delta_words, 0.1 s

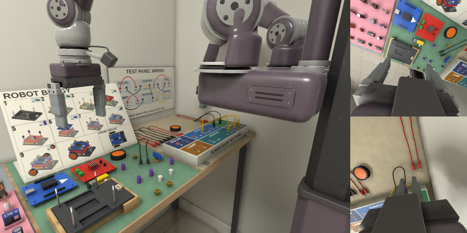R 169 245 1094, -3 100 7, 76 -2 65, 19. L -221 125 437, -1 100 0, 47 0 88, 94. Base. Camera 358, 0 27 96, 100 -1 0

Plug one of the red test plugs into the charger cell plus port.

R left 6 down 33 away 29 tipnear 2 ccw 2 tipright 2 L away 1 tipaway 0
